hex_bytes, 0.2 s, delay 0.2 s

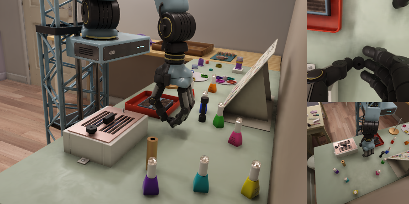R 76 356 796, 2 100 -1, 93 -2 -37, 22, tips 0 -21 174, 30 18 177, 0 24 178, -30 18 177. Camera 407, 2 36 93, 100 -6 0

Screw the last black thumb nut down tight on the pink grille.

7F97AA6CB80080F3A1F3E800800800800800800800800800800800800
